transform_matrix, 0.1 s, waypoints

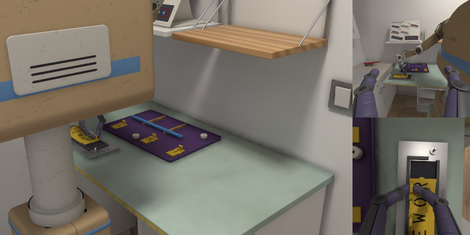R 394 -325 33, -32 1 -95, 1 100 1, 3, tips 0 -10 146, 0 10 147. L 249 232 444, 12 -99 -7, -99 -12 2, 126, tips 0 75 146, 0 -74 147. Base. Camera -781 311 614, 70 -61 -37, -66 -75 -1
right matrix: -0.948 0.013 -0.317 0.394 0.010 1.000 0.013 -0.325 0.317 0.010 -0.948 0.033; gripper: 0.003; thumb: 0.000 -0.010 0.146; index: 0.000 0.010 0.147
left matrix: 0.024 -0.992 0.122 0.249 -0.067 -0.123 -0.990 0.232 0.997 0.016 -0.069 0.444; gripper: 0.126; thumb: 0.000 0.075 0.146; index: 0.000 -0.074 0.147
base: 0.000 0.000 0.000

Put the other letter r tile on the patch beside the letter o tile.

right matrix: -0.949 0.014 -0.314 0.395 0.010 1.000 0.012 -0.325 0.314 0.008 -0.949 0.033; gripper: 0.012; thumb: 0.000 -0.014 0.146; index: 0.000 0.014 0.147
left matrix: 0.023 -0.992 0.122 0.249 -0.068 -0.123 -0.990 0.232 0.997 0.015 -0.070 0.444
base: 0.000 0.000 0.001
